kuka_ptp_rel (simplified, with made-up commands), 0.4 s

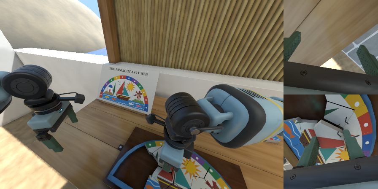R joints 126 28 -85 124 -84 94 31, 381 -74 70, 0 0 -100, 91 -41 0, 48. L joints 148 64 -104 122 104 -92 -20, 427 298 111, 0 0 -100, -97 -22 0, 110. Torso joints 322. Base. Camera 230 6 422, 83 6 -55, 7 -100 0

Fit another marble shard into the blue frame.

R: PTP_REL {A1 -0.30, A2 0.32, A3 -0.23, A4 -0.15, A5 -0.44, A6 -0.13, A7 -0.51}
R: GRIP(23.2)
